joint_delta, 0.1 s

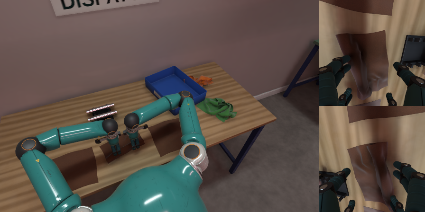R joints 104 58 -67 129 79 -96 -77, 427 -109 57, 27 -5 -96, -95 15 -27, 99, tips 0 -59 146, 12 57 147, -12 58 146. L joints 125 44 -87 115 -94 77 91, 445 -8 60, 27 -4 -96, 95 -15 27, 100, tips 0 59 146, 12 -57 147, -12 -57 147. Torso joints 410. Base. Camera -181 104 977, 58 -37 -72, -53 -85 1

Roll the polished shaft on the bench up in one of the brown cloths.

R499501500500500502494501t500500500i500500500m500500501 L500500500500500501505501t500500500i500500500m500500500
